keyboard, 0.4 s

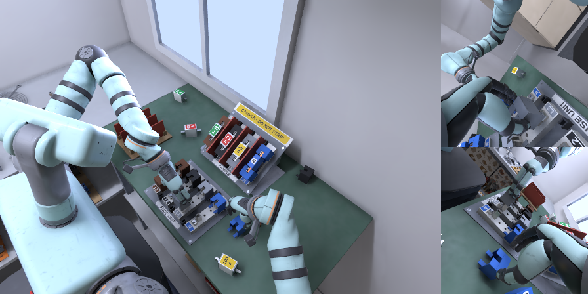R 49 728 365, 0 100 0, -65 0 76, 44, tips 13 11 104, 18 68 105, 3 68 105. L -118 709 425, 20 98 1, -67 13 73, 33, tips 12 -16 104, 17 -61 105, 4 -61 105. Base. Camera 803, 0 76 66, 100 0 0

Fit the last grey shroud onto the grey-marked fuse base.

R> x1 L> f1 w1 x15
